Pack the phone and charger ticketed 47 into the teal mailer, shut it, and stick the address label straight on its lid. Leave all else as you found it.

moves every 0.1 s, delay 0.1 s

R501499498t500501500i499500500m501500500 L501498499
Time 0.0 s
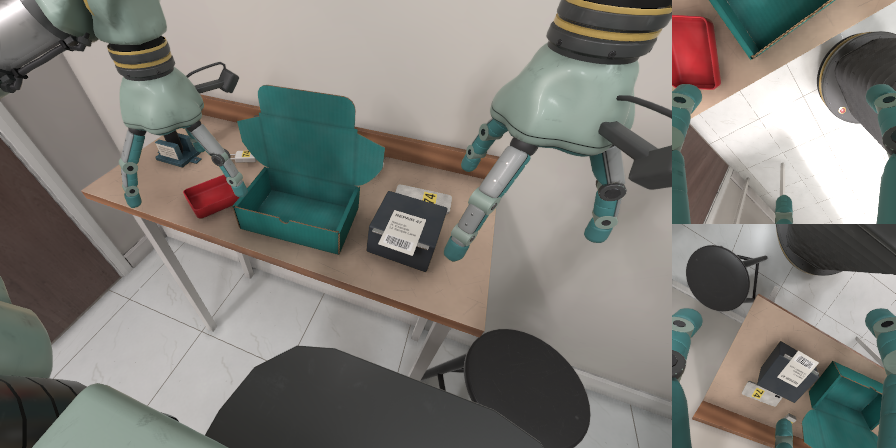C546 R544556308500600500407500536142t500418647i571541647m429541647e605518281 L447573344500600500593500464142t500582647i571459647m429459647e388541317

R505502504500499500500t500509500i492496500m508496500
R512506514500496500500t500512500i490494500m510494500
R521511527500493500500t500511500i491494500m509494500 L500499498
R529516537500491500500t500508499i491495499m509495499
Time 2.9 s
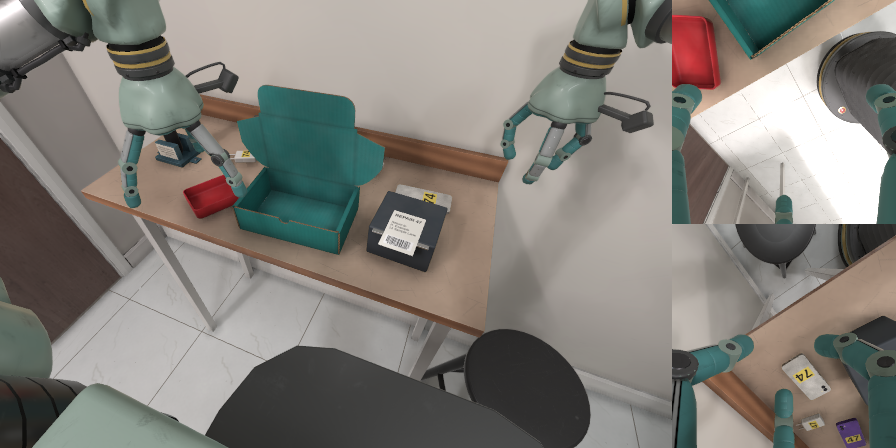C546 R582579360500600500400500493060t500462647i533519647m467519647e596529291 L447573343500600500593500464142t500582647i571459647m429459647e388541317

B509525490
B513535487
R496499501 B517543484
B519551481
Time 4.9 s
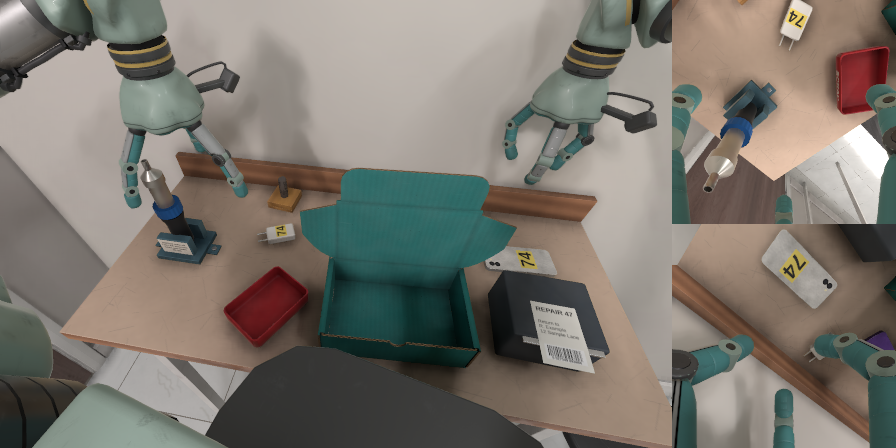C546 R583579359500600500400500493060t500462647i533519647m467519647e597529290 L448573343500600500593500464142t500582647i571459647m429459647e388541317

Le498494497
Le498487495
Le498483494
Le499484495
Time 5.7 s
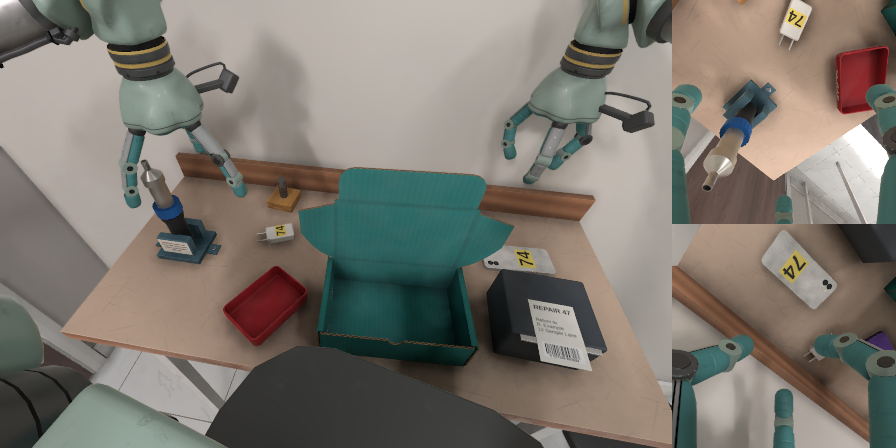C546 R582579360500600500400500493060t500462647i533519647m467519647e596529291 L447573343500600500593500464142t500582647i571459647m429459647e386533313

Le501483494
Le502482494
Le502480493
Le503479493
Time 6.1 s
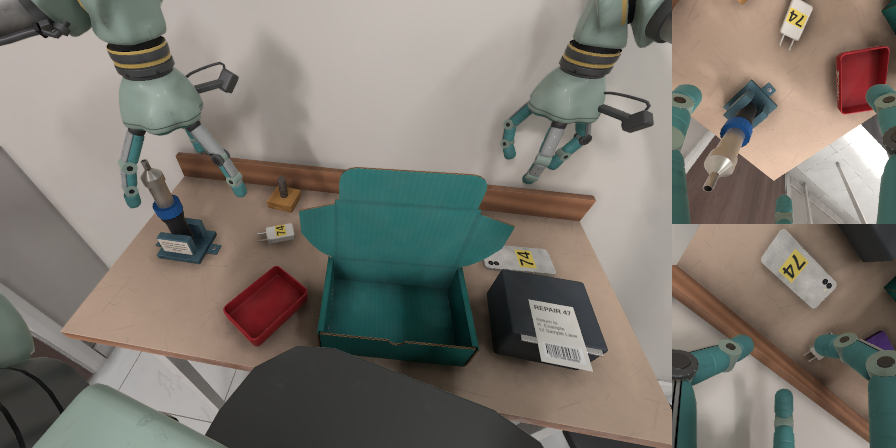C546 R582579360500600500400500493060t500462647i533519647m467519647e596529291 L447573343500600500593500464142t500582647i571459647m429459647e386527310

Le504479493
hold
hold
hold
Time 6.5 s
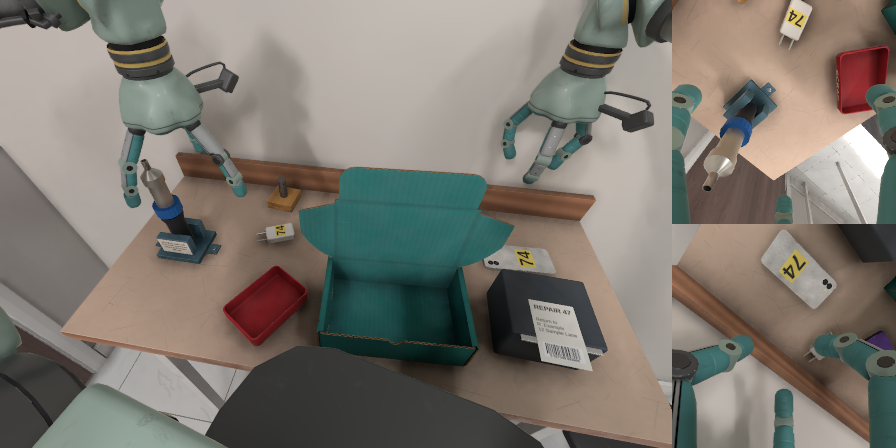C546 R582579360500600500400500493060t500462647i533519647m467519647e596529291 L447573343500600500593500464142t500582647i571459647m429459647e387520307

L506500503500496500500t500497500i497502500m503502500
L512502507500492500500t500488500i490506500m510506500e511500513
L521505512500486500500t500488500i490506500m510506500
L527507516500482500500t500490500i490505500m510505500
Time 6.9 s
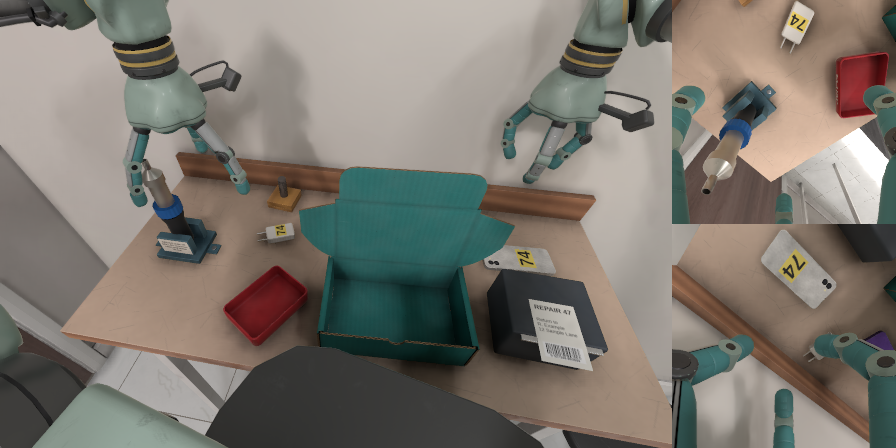C546 R582579360500600500400500493060t500462647i533519647m467519647e596529291 L449574345500600500595500468139t500578647i567461647m433461647e388520309

L531509518500480500500t500493500i491505500m509505500
L533509518501479500500t500495500i490506500m510506500
L533509516501479500500t500495500i492505500m508505500
L533509514501478500500t500494500i497502500m503502500
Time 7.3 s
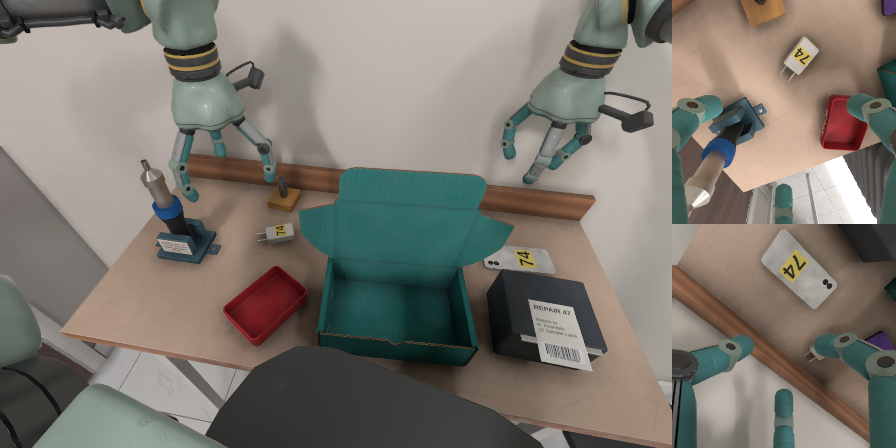C546 R582579360500600500400500493060t500462647i533519647m467519647e596529291 L459577351500600499600500492112t500565647i554468647m446468647e398518317

L534509513500478499500t500493500i498501500m502501500
L535510512501479499500t500496501i489506500m511506500
L536510510501479499500t500501500i498501500m502501500
L536511507501479500500t500499500i499501500m501501500
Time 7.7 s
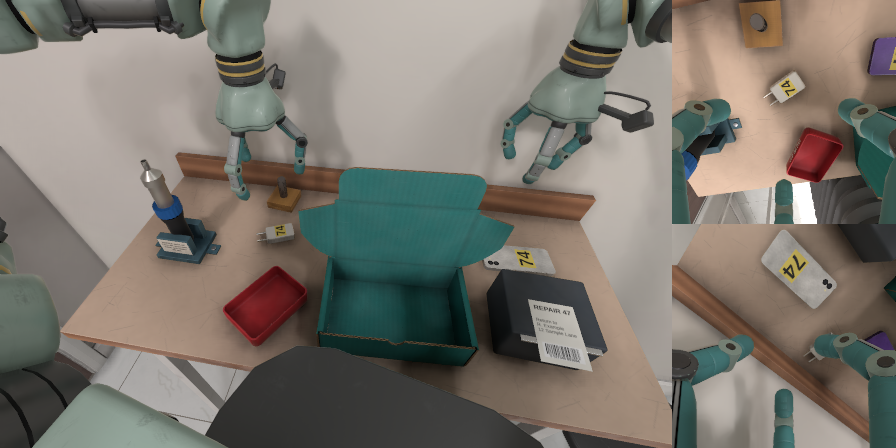C546 R582579360500600500400500493060t500462647i533519647m467519647e596529290 L472581357500600500598500520098t500559647i549472647m451472647e409518325

L536510505500478500500t500498499i504498500m496498500
L536511503500478500500
L537511502500479500500
L537511500501479500500
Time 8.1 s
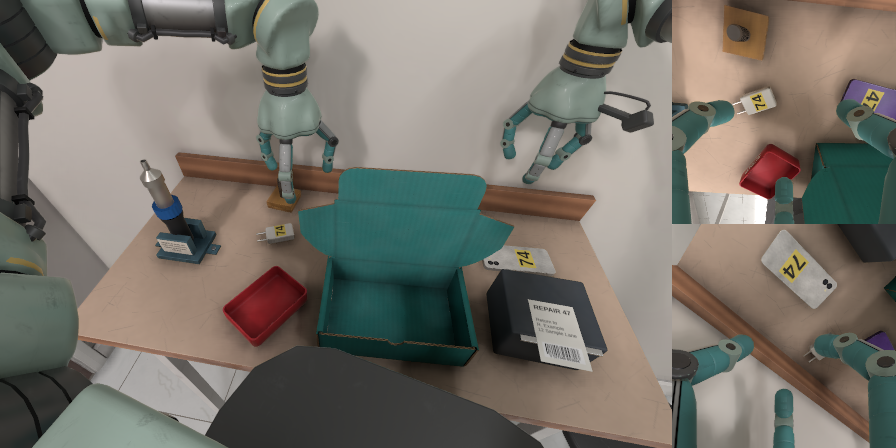C547 R582579360500600500400500493060t500462647i533519647m467519647e596529290 L485586360500600500589500546096t500557647i548472647m452472647e420520332

L537511497501479500500
L536511495501478499500
L536512492500478499500
L535511490500478499500
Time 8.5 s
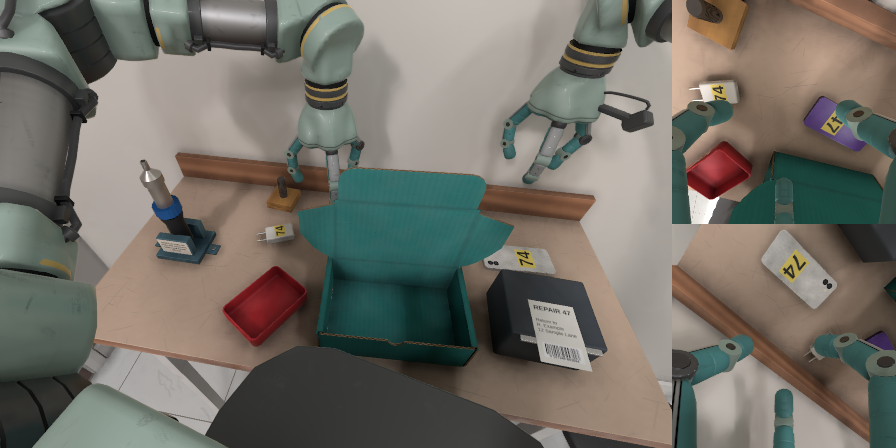C547 R582579360500600500400500493060t500462647i533519647m467519647e596529290 L498591360500600500573500568097t500557647i549472647m451472647e432522336

L535511487500479500500
L534510486501479500500
L532510484501480500500
L528509484500481500500
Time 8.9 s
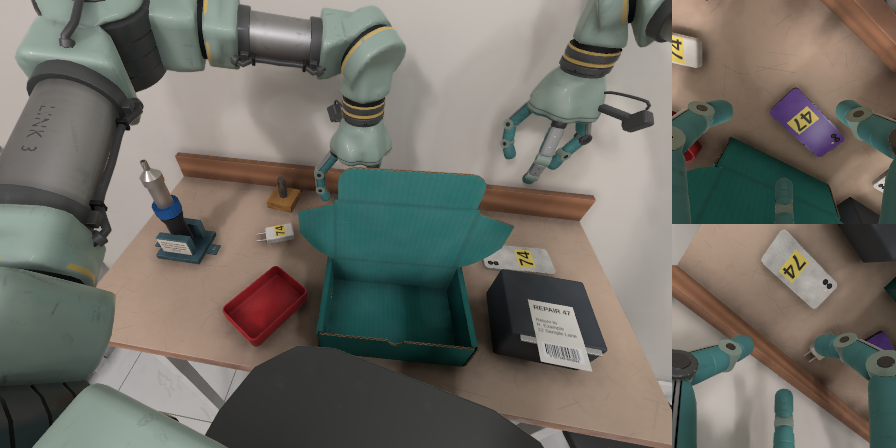C547 R582579360500600500400500493060t500462647i533519647m467519647e596529290 L512595356500600500552500586097t500557647i549472647m451472647e444526339

L520506487500486500500
L512504491500491500500
L505501495
hold
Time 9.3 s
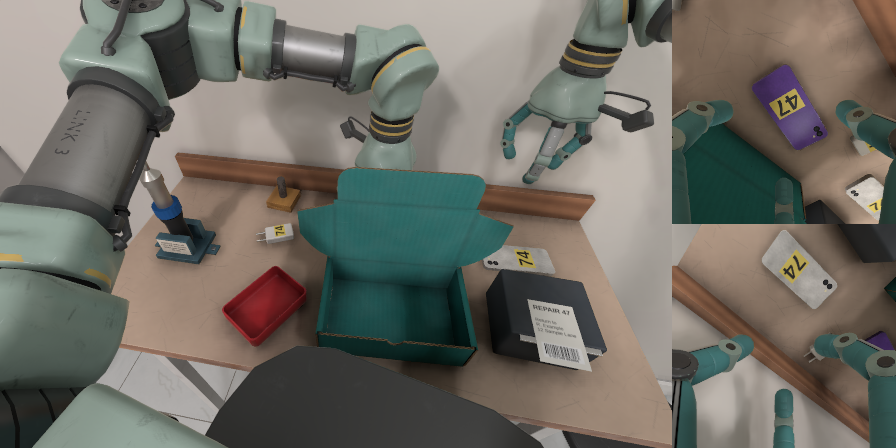C547 R582579360500600500400500493060t500462647i533519647m467519647e596529290 L520598352500600501534500594097t500557647i549472647m451472647e451528340

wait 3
L500498499
hold
L500497498
hold
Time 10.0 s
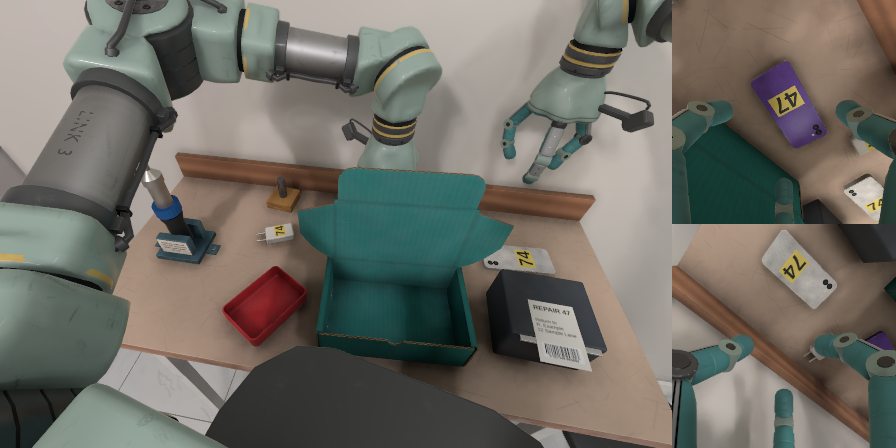C547 R582579360500600500400500493060t500462647i533519647m467519647e596529290 L520598351500600500533500594097t500557647i549472647m451472647e452528340

L500498498
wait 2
L501509497
L503519495500499499500e505511503
L504531493
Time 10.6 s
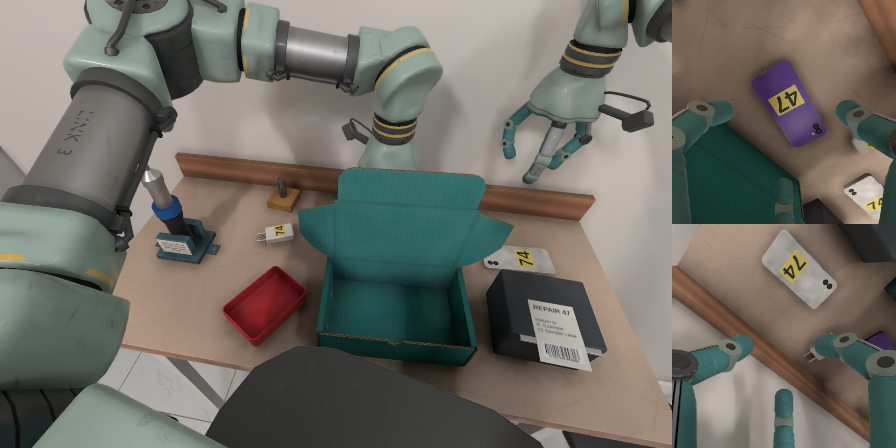C546 R582579360500600500400500493060t500462647i533519647m467519647e596529290 L521599351500600501533499594097t500557647i549472647m451472647e452528340

L504534492
L503532493
L502524495
L501519497
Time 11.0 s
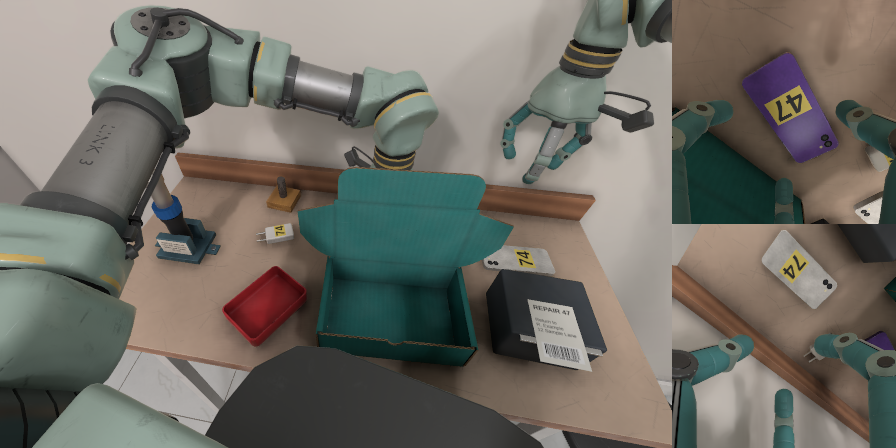C547 R582579360500600500400500493060t500462647i533519647m467519647e596529290 L522611349500600500532500595097t500557647i549472647m451472647e454535342

L500516498
L500515499
L500512499
L500507499
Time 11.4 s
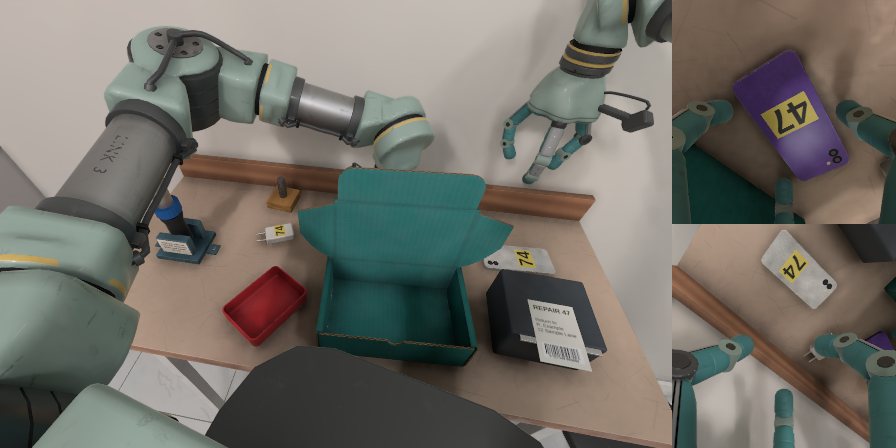C546 R582579360500600500400500493060t500462647i533519647m467519647e596529290 L522618348501600500532499595097t500557647i549472647m451472647e454539343

hold
L499502499
hold
hold
Lt500478500
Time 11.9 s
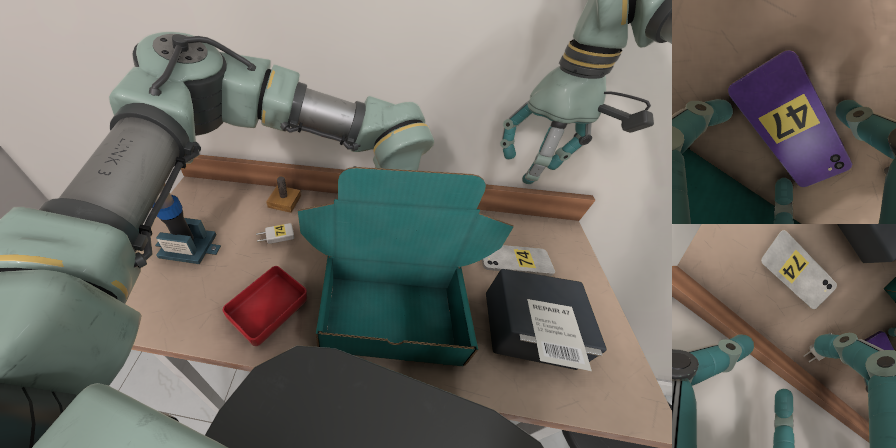C546 R582579360500600500400500493060t500462647i533519647m467519647e596529291 L523619348500600500532500595097t500557647i549472647m451472647e455540343

Lt500476501
Lt500477500
Lt500478498
Lt500475496i500502500
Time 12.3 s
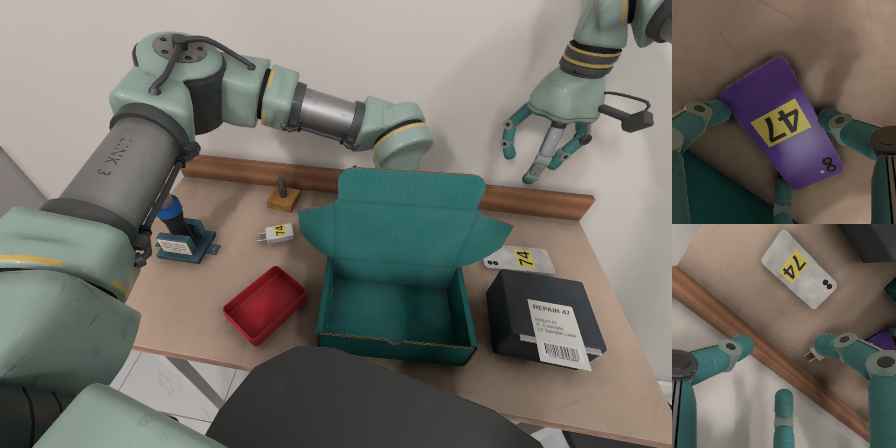C546 R582579360500600500400500493060t500462647i533519647m467519647e596529291 L523619349501600501532499595088t500541648i549470647m451470647e455540343

Lt500473493
Lt500470490
hold
hold
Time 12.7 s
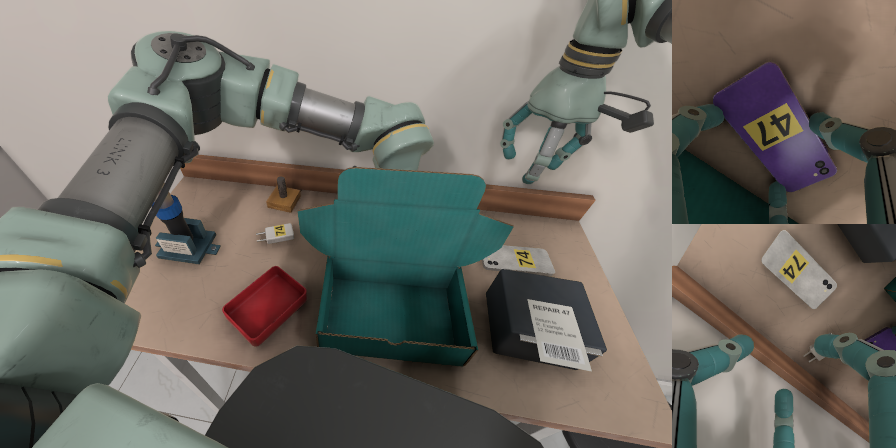C546 R582579360500600500400500493060t500462647i533519647m467519647e596529291 L523619349501600502533498595088t500532648i550463646m451463646e455540343

L499501497t500492498
L499500497t500489497
L499499498t500485495
L499498499t500480493
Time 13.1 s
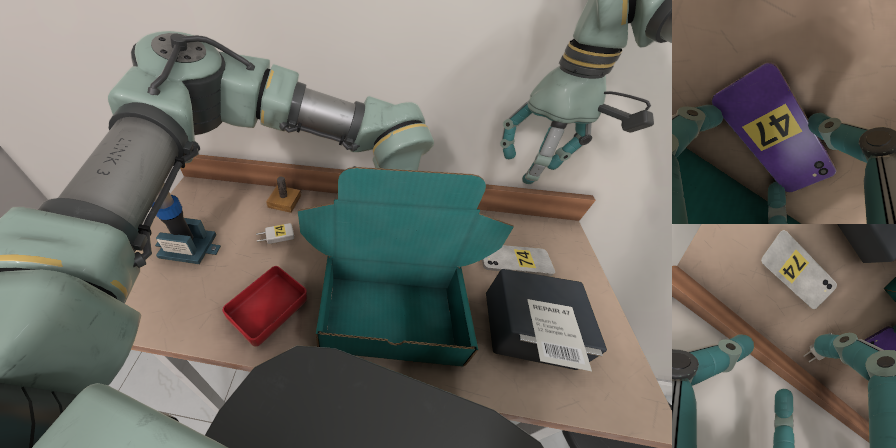C546 R582579360500600500400500493060t500462647i533519647m467519647e596529291 L523619348501600501532499595088t500532648i550463646m451463646e455540343

L499496499t500475490
L499493499t500471488
L499489498
L500485498
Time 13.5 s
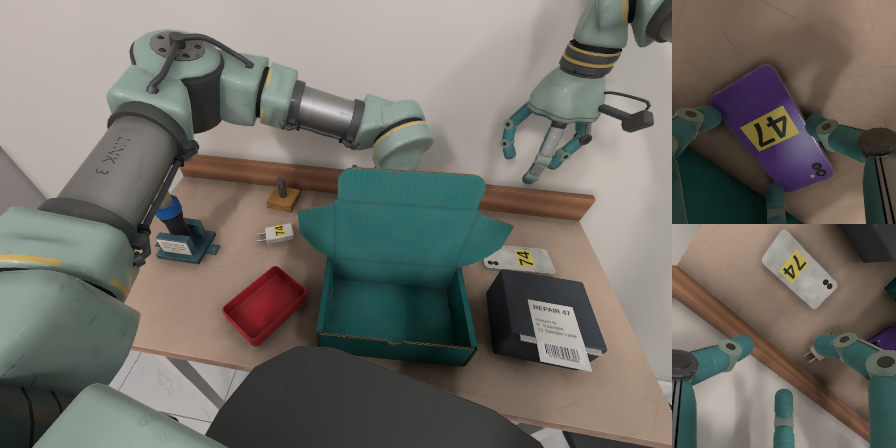C547 R582579360500600500400500493060t500462647i533519647m467519647e596529290 L522618348501600500532499595088t500528647i550460646m451460646e454540343

L500479498
L500476499
L500481499
hold
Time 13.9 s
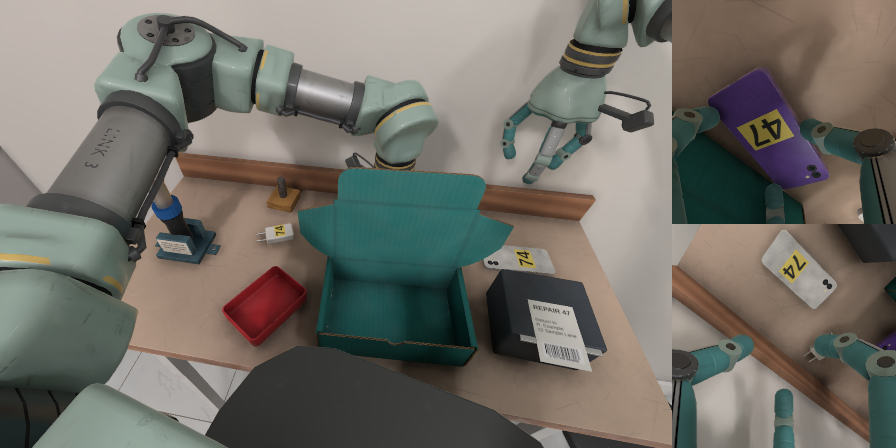C547 R582579360500600500400500493060t500462647i533519647m467519647e596529290 L522611348501600501532499595086t500524646i550459646m450459646e454536342

hold
hold
L500506500t500504501
L500513499t500506502
L499517499t500507502
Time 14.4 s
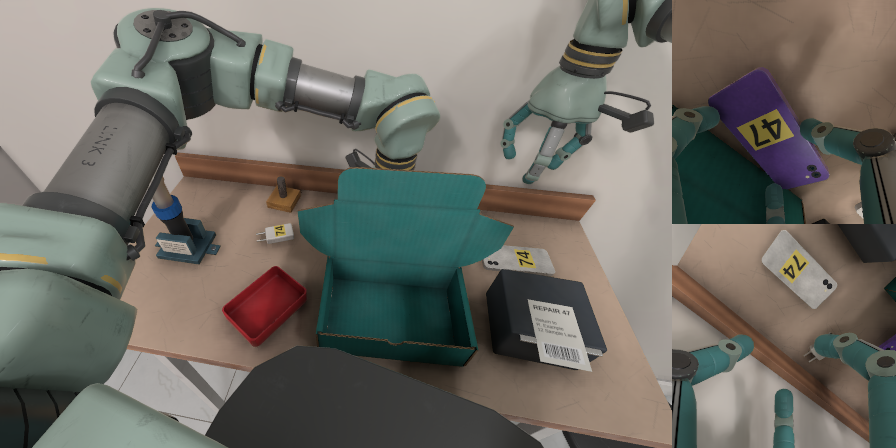C547 R582579360500600500400500493060t500462647i533519647m467519647e596529290 L523611348501600500532499595086t500525646i550460646m450460646e454535342

L499515499t500499500
L499511499t500490497
L500507499t500482494
hold
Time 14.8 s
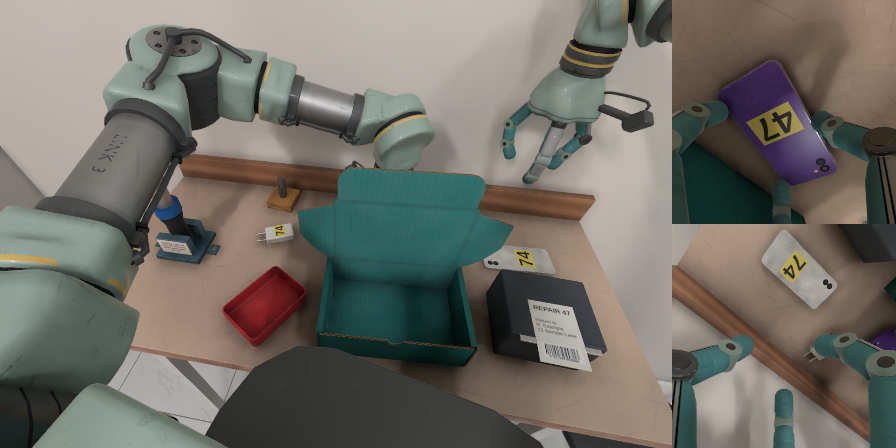C547 R582579360500600500400500493060t500462647i533519647m467519647e596529290 L522617348501600500532499595086t500535649i550468647m450468647e454539343

Lt500490498
Lt500487497
Lt500483496
Lt500481494
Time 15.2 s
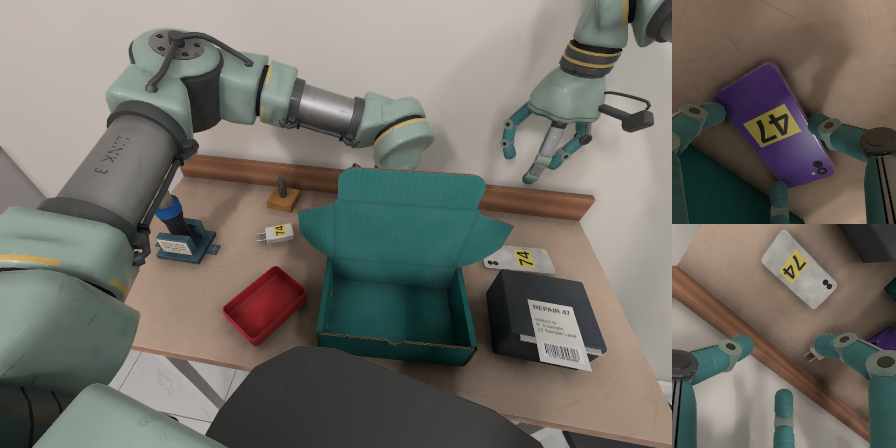C546 R582579360500600500400500493060t500462647i533519647m467519647e596529290 L523618348501600500532499595086t500531648i550465646m450465647e455539343

Lt500499498
Lt500516501
Lt500519502
Lt500521501
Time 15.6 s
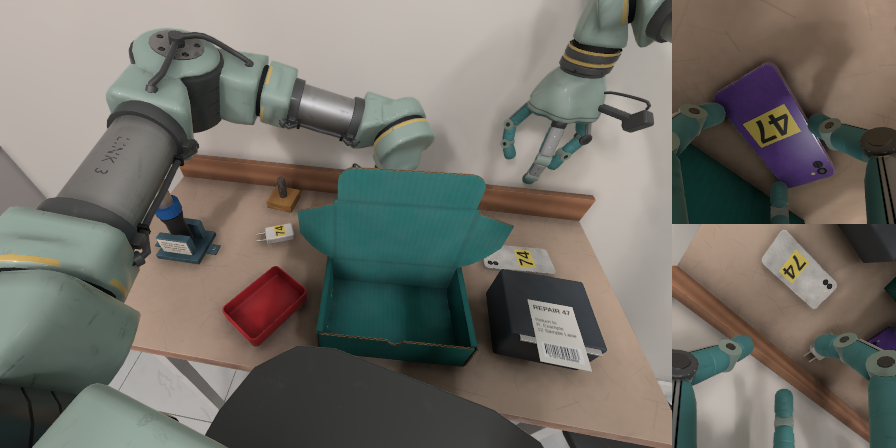C546 R582579360500600500400500493060t500462647i533519647m467519647e596529290 L523618348501600500532500595088t500539648i550469646m450469647e455539343

Lt500518499i499501500m501501500
Lt500514497
Lt500506498
hold
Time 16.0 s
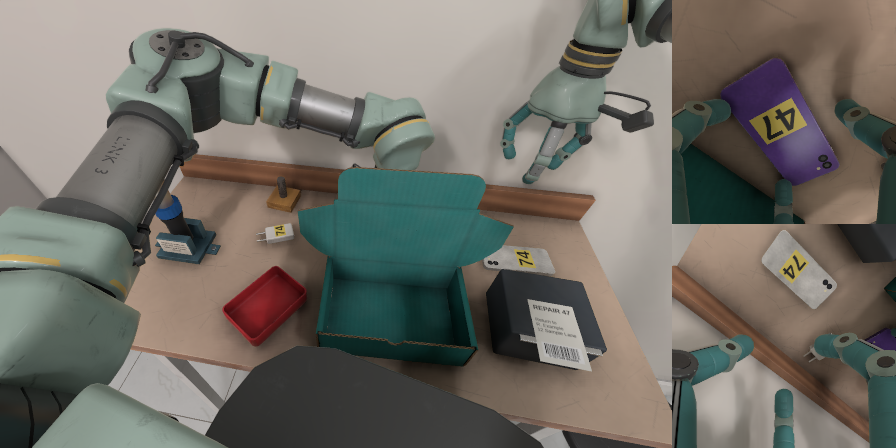C546 R582579360500600500400500493060t500462647i533519647m467519647e596529290 L523618348501600500532500595101t500559648i550471646m450471647e455539343

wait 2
L499497498501499500500t500499500
L498495496
L497496493
L497498492t500498500
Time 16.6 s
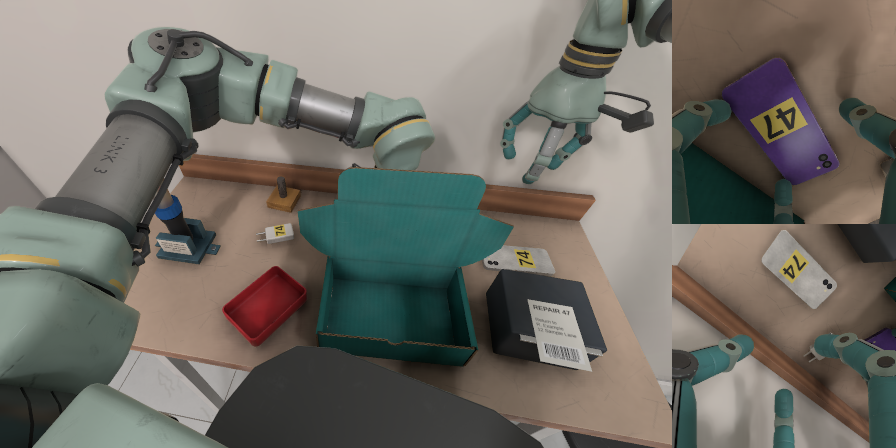C547 R582579360500600500400500493060t500462647i533519647m467519647e596529290 L522617348500600501532499595101t500560647i550471646m450471647e454539343

L498503494t500498500
L499505497t500497500
L499507499
L499506499
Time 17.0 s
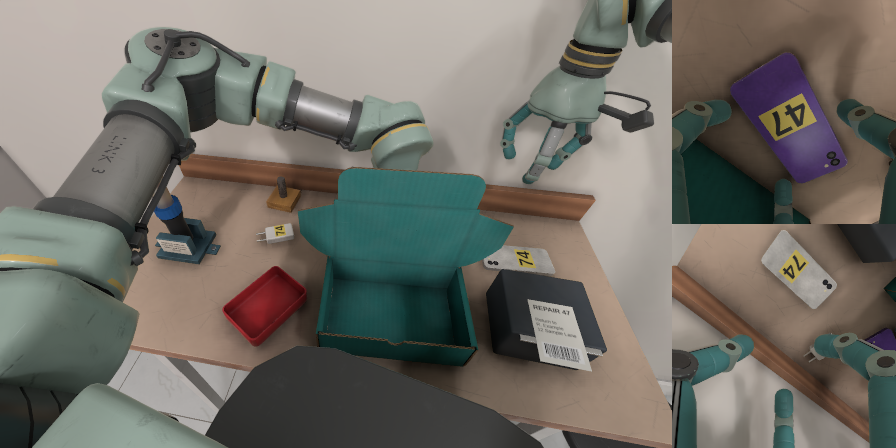C546 R582579360500600500400500493060t500462647i533519647m467519647e596529290 L522618346501600501532499595099t500558647i550471646m451471647e454539343

hold
L500502499500500501500
hold
hold
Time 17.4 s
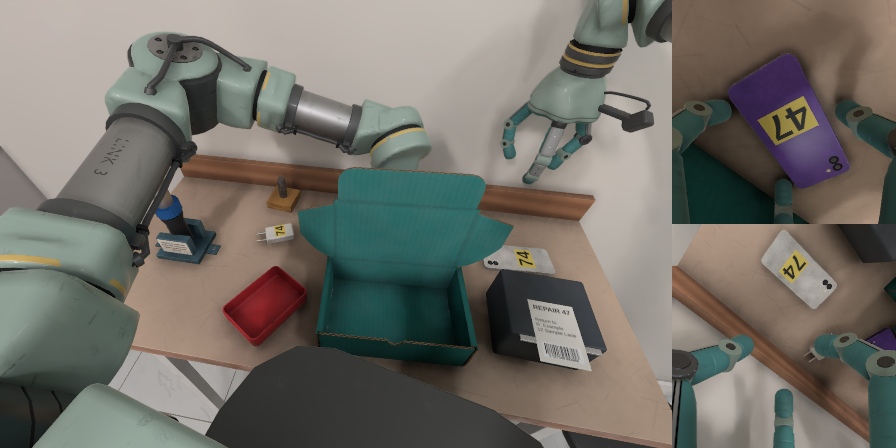C546 R582579360500600500400500493060t500462647i533519647m467519647e596529291 L522619346500600501532499595098t500556647i550471646m451471647e454540343

hold
Lt500482500
Lt500484500
Lt500485500
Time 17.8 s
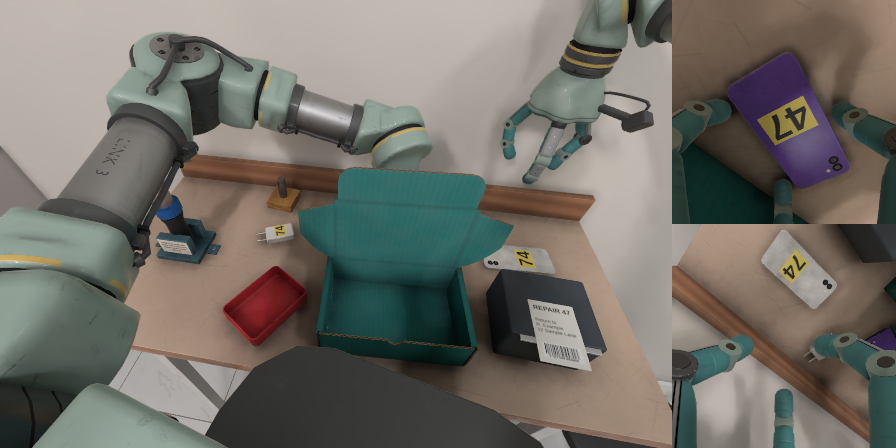C546 R582579360500600500400500493060t500462647i533519647m467519647e596529291 L522619346500600500532500595093t500548647i550471646m451471646e454540343

Lt500486499
Lt500485498
Lt500484497
Lt500483497
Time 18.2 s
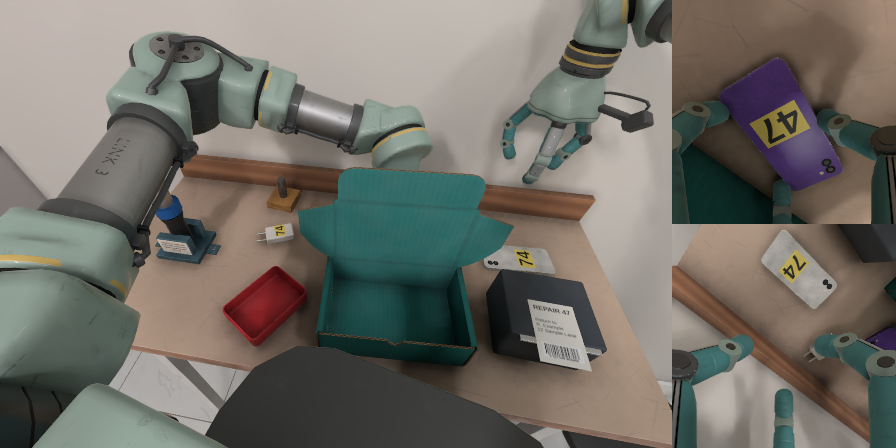C546 R582579360500600500400500493060t500462647i533519647m467519647e596529290 L522619347500600501532499595088t500539648i550469646m451469646e454540343

hold
hold
hold
L498501497
L498499497
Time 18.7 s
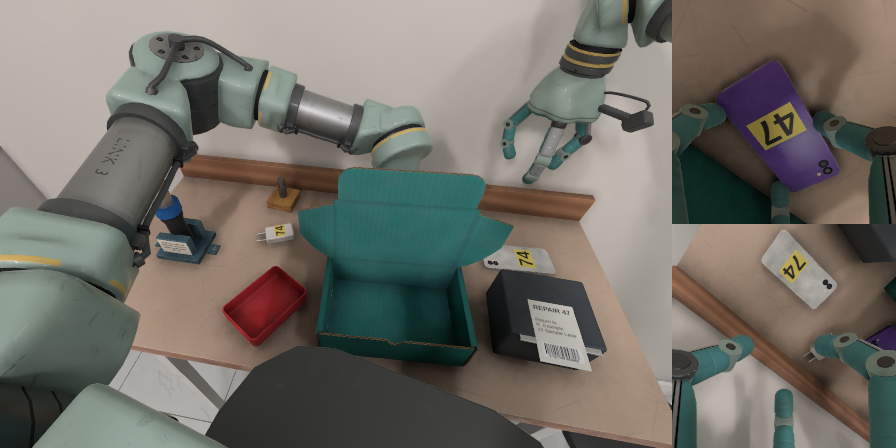C546 R582579360500600500400500493060t500462647i533519647m467519647e596529290 L522619347500600501532499595088t500536648i550466646m451467646e454540343

hold
L499498498
hold
L500496499
L500495499
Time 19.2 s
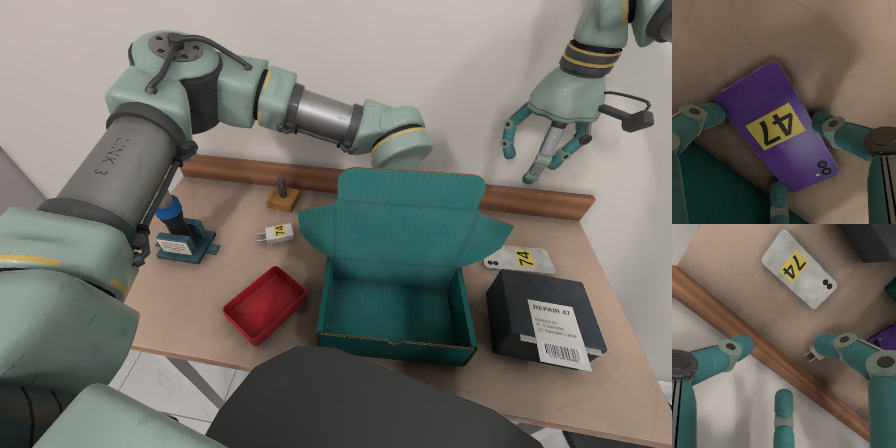C547 R582579360500600500400500493060t500462647i533519647m467519647e596529290 L521619346500600501532499595088t500535648i550465646m451465646e454540343

L500492499
L500489499
L500484499
L500479499
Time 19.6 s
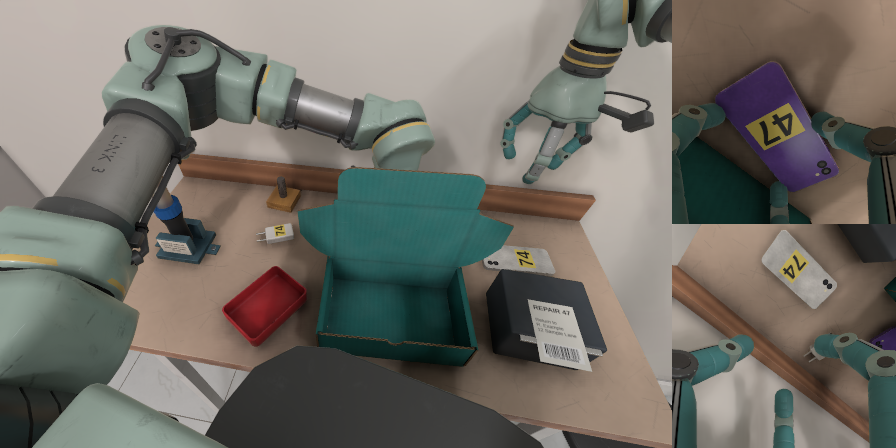C547 R582579360500600500400500493060t500462647i533519647m467519647e596529290 L522617346500600501532499595088t500535648i550465646m451465646e454539343

L500477499
L500483499
hold
hold
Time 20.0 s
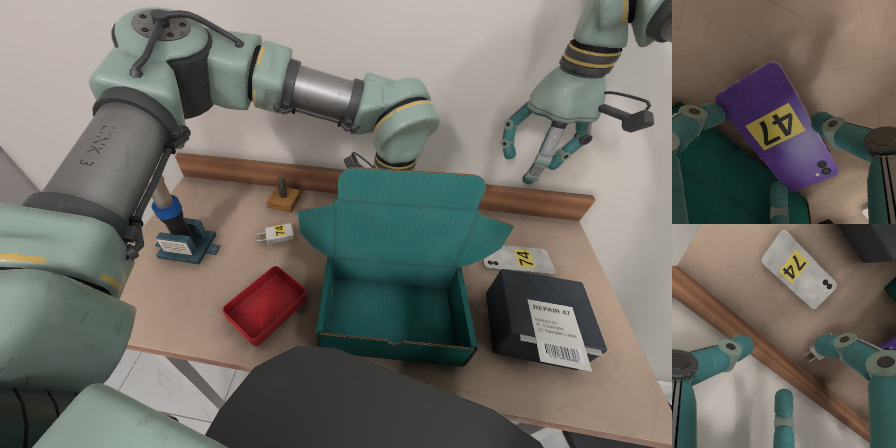C546 R582579360500600500400500493060t500462647i533519647m467519647e596529290 L522610346500600501532499595088t500535648i550465646m451465646e453534342

hold
L500487503500499500500
R498500498 L501473507
R490505497500498500500 L502455511500498500500
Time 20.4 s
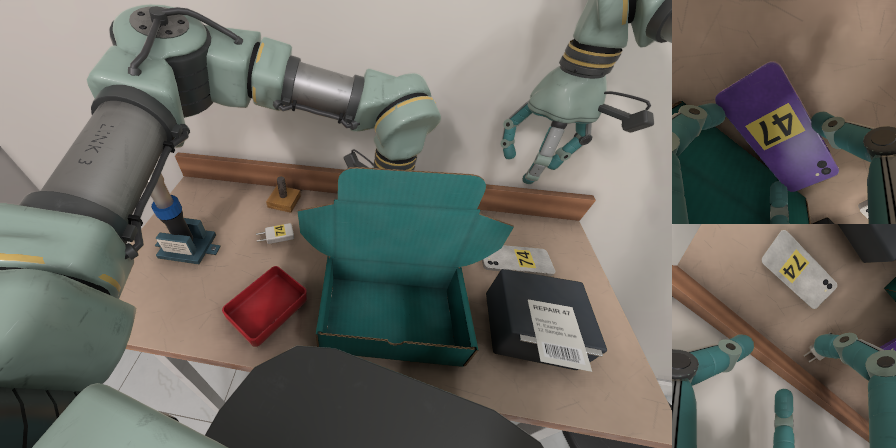C547 R582579360500600500400500493060t500462647i533519647m467519647e596529290 L522608347500600501531499595088t500535648i550465646m451465646e453534342

R479513496500496500500 L502445511500498500500
R466522496500493500500 L501438507500497500500
R457529495500491500500 L501436503500497500500
R452532495500490500500 L500436497500497500500
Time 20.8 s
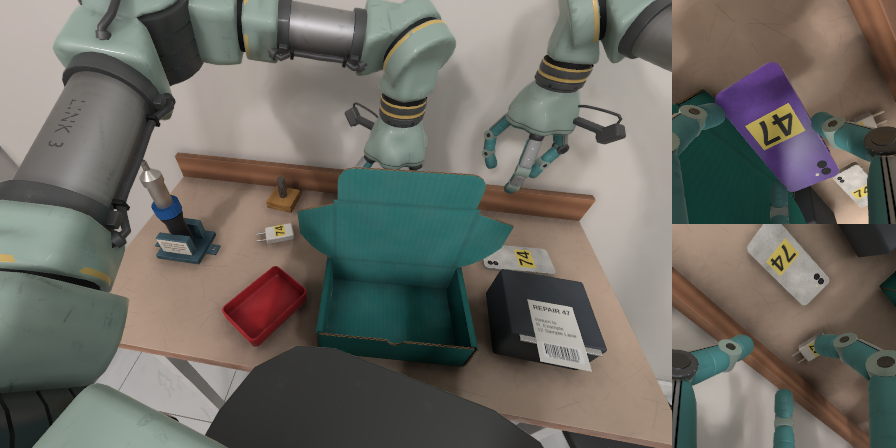C547 R574585359500600500401500488060t500462647i533519647m467519647e595531291 L522588351500600501528499596088t500535648i550465646m451465646e453523339

R454530495500491500500 L500437492500497500500
R464523496500493500500 L499438485500497500500
R476515497500495500500 L499440478500497500500
R488507497 L498444469
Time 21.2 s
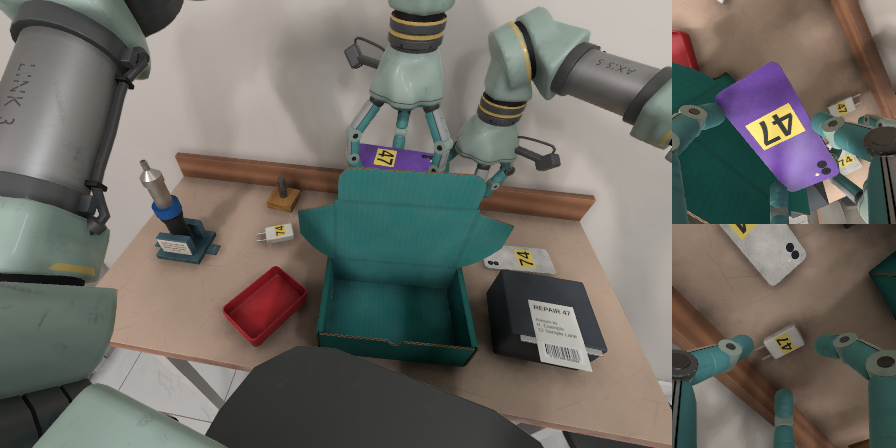C547 R558596358500600500403500477060t500462647i533519647m467519647e591538295 L522565348500600500524500597088t500535648i550465646m451465646e454510333

L498451461500498500500
L496463451500497500500
L496477445500497500500
R500499499 L494495441499497500500
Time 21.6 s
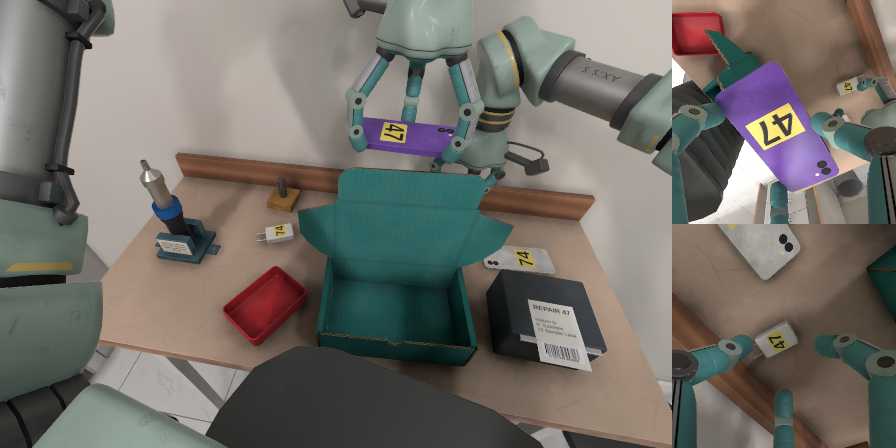C546 R556597358500600500403500475060t500462647i533519647m467519647e590539296 L521549333500600501521499598088t500535648i550465646m451465646e452499326

L495511442499497500500
L495527446499497500500
L496538453500497500500
L497548463499497500500e511521515
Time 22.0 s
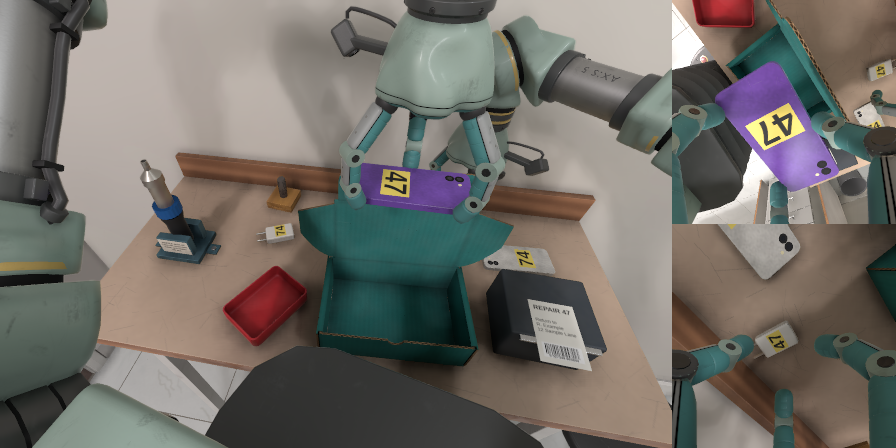C546 R556597358500600500403500475060t500462647i533519647m467519647e590539296 L520554313500600501518499598088t500535648i550465646m451465646e451498325

L498554472499497500500
L499558484499497500500
L500560495
L501558505500498500500
